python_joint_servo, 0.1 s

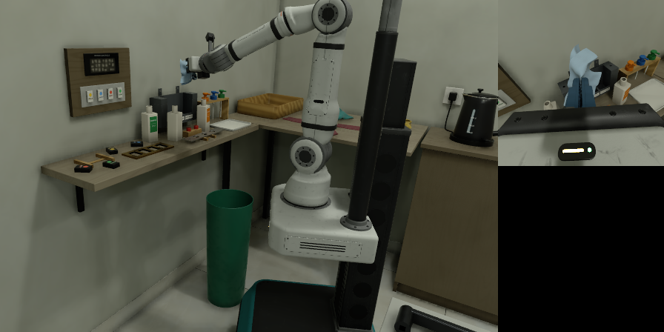R joints 21 -8 126 -109 29 -56, 506 -277 1076, 63 -73 -28, -77 -64 -6, 3. Torso joints 310. Base. Camera 179 1183 1231, 6 -94 -33, -100 -8 6
arm.servo_j([0.359, -0.135, 2.201, -1.897, 0.505, -0.984])
arm.gripper.move(0.003)
torso.move(0.310)
base.move(0.000, 0.000, 0.000)

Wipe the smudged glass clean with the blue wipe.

arm.servo_j([0.222, -0.123, 2.183, -1.949, 0.571, -0.938])
arm.gripper.move(0.005)
